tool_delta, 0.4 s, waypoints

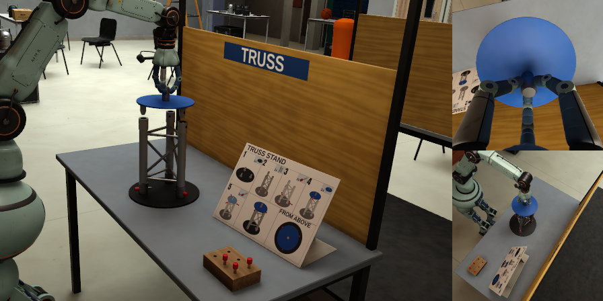R -191 368 1654, 0 100 4, 8 -4 100, 19, tips 0 -16 145, 15 9 146, -17 10 146. Base. Camera 1484, 2 33 94, 100 -6 0

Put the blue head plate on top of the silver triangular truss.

R501499512500500500505t500528482i463480469m538479467
